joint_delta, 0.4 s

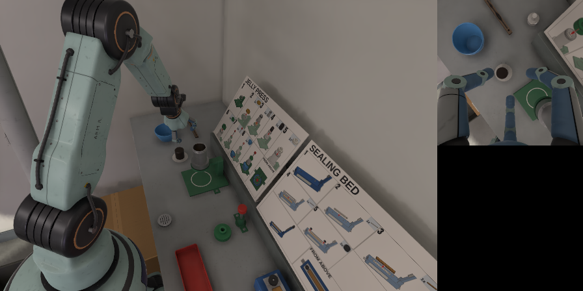R joints -43 26 116 -13 7 130, 378 385 935, 29 33 -90, 30 -92 -24, 64, tips 0 -40 146, 34 20 146, -35 20 146. Torso joints 285. Base. Camera 104 -390 1571, 38 65 -66, 87 -49 1

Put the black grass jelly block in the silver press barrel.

R470655269557795345501i500500500m500500500 B500500500
